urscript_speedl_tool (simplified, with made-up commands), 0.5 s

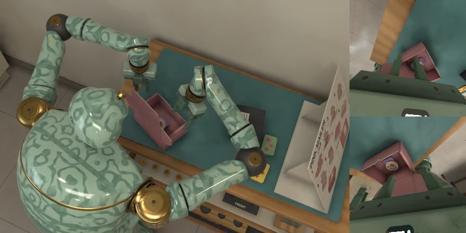R 37 1197 663, -33 93 -17, 45 0 -89, 70. L -106 1216 801, 1 100 -6, 99 -1 -10, 30. Base. Camera 1358, 1 87 49, 100 -1 0

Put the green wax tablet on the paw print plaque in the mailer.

right: speedl(in_tool([0.000, 0.000, 0.000, 0.00, 0.00, 0.00]), a=5)
right: rq_move(92)
left: speedl(in_tool([0.000, 0.000, 0.000, 0.00, 0.00, 0.00]), a=5)
left: rq_move(185)
set_base([-0.038, 0.008, -0.215])
